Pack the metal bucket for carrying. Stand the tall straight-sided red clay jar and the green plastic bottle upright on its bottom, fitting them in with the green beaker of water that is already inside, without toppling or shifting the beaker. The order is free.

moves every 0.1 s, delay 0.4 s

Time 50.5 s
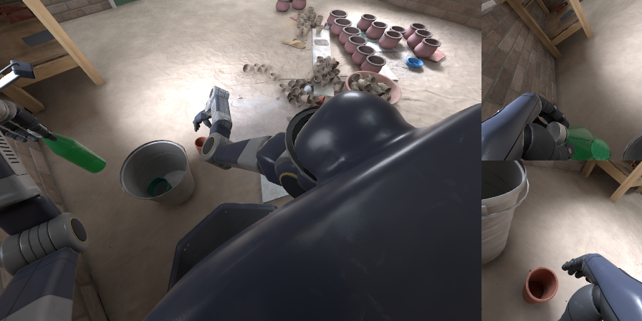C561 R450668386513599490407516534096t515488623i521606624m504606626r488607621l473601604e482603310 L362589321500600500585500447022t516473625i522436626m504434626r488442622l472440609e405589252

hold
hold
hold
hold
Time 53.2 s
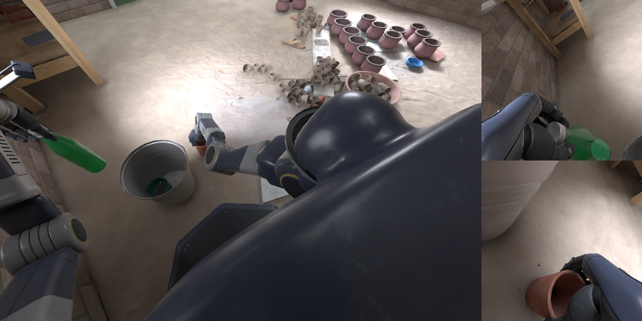C561 R442685383524597505407521529070t515507625i521592625m504594625r488589621l473589609e485606309 L362589321500600500585500447022t516473625i522436626m504434626r488442622l472440609e405589252

R494434492501504501500e485491486
R493433491502507502500e485489486
R491434489503510503500e484487486
R488435488503512502500e483484487
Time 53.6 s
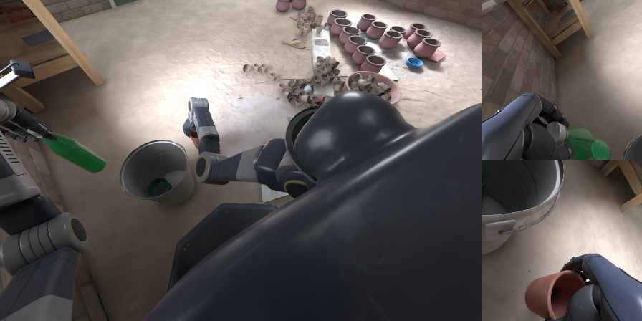C561 R441661381523597505407521530070t516507624i521591625m504593625r488589621l473589609e478605301 L362589321500600500585500447022t516473625i522436626m504434626r488442622l472440609e405589252

R485441484501514501500e483482487
R483448478500515501500e484482484
R481461468499515500500e488488477
R480476458498514499500e492494471
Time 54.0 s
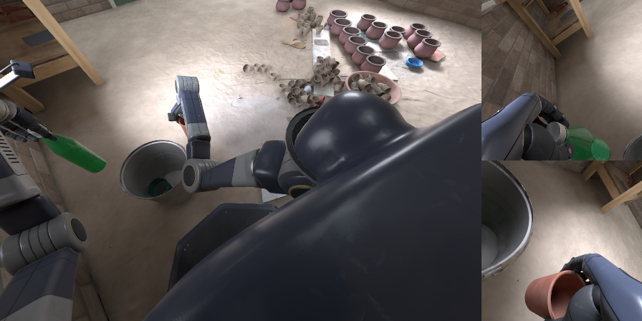C561 R437633376520598506411515543070t516507624i521591625m504593625r488589621l473589609e471600294 L362589321500600500585500447022t516473625i522436626m504434626r488442622l472440609e405589252

R480490448497511498500e498501465
R482498441497509498500e503506462
R486503441497506498500e508508463
R489504447498504499500e510508468
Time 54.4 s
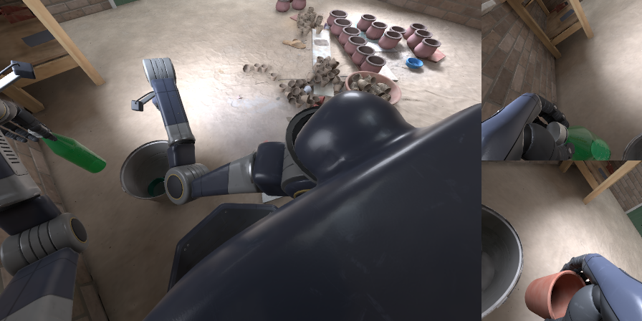C561 R431618362520598500424516563070t516507624i521591625m504593625r488589621l473589609e467596284 L363590323500600500584500446022t516473625i522436626m504434626r488442622l472440609e405590253

R492503460498503499500e508506477
R495502473e505503486
R498500487e502501493
R500499496
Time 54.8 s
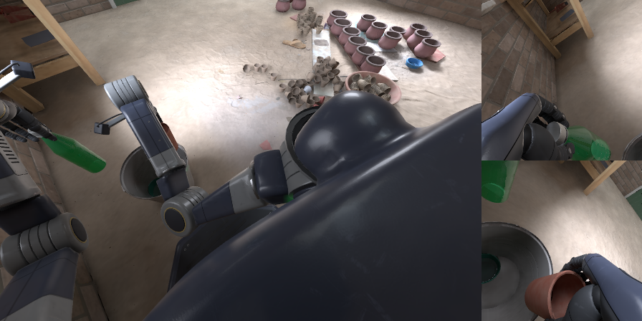C561 R424619337522597494431520570070t516507624i521591625m504593625r488589621l473589609e470599267 L364590323500600500584500446022t516473625i522436626m504434626r488442622l472440609e406590253

hold
hold
R500510500501504500500
R499524500502508501500
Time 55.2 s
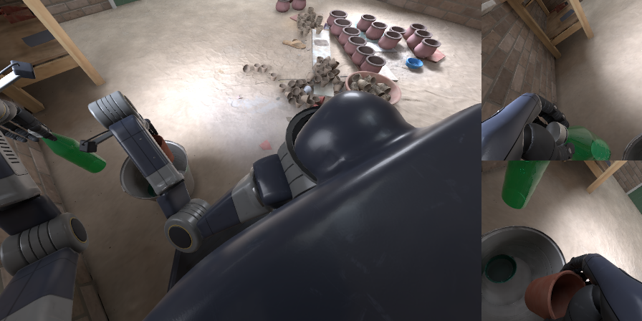C560 R423620330523597493432521571070t516507624i521591625m504593625r488589621l473589609e472600263 L363590323500600500584500446022t516473625i522436626m504434626r488442622l472440609e406590253

R498540500502511502500
R498550500503512502500
R499554499502509501500t499529496r501495500e520519497
R500553500501504501500e518515499
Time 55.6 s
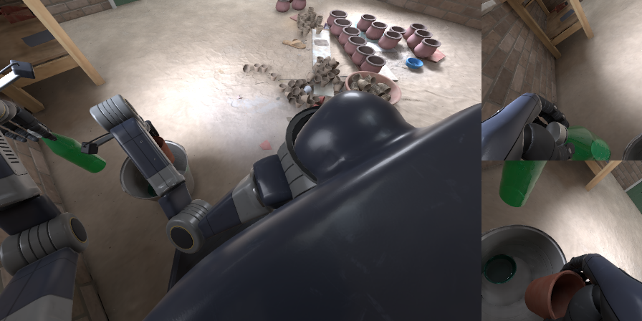C560 R423625330522597493437520575070t516507624i521591625m504593625r488589621l473589609e474603263 L363590323500600500584500446022t516473625i522436626m504434626r488442622l472440609e405590253

R500553500e517514502
R501553500501501500500e515513505
R501553500e512511506
R500552500e509508508
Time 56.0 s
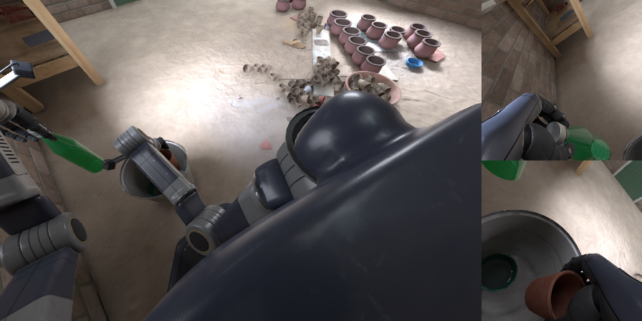C560 R422649330519598493446517583070t515507624i521591625m504593625r488589621l473589609e483611262 L363590323500600500584500446022t516473625i522436626m504434626r488442622l472440609e405590253

R500549500e506506509
R500544500t501529497i499481500m501489499e503504509
R500532500e501502508
R500520500e500501506
